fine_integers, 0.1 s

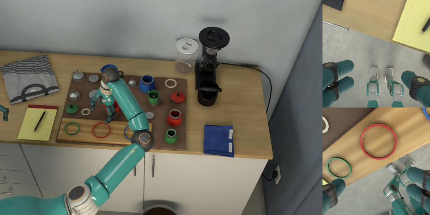R 525 -351 165, -6 26 -96, -74 -66 -13, 75, tips 0 -47 146, 12 45 147, -12 45 147. L 555 93 195, 0 0 -100, -1 -100 0, 58, tips 0 40 146, 12 -35 147, -12 -35 147. Base. Camera -561 -324 1551, 60 -17 -78, -22 -97 4
52520,-35138,16482,-26678,11736,2321,7543,0,-4725,14607,1151,4529,14661,-1152,4529,14661,55542,9322,19491,31414,-94,-21,5829,0,3996,14603,1152,-3543,14696,-1151,-3543,14696,0,0,0

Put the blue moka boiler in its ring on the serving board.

55378,-30944,16391,-29293,6532,1219,8278,0,-5051,14586,1152,4947,14648,-1151,4948,14648,56755,10962,18257,31429,-240,-42,4876,0,3544,14548,1152,-3238,14645,-1151,-3239,14645,-2,1,0
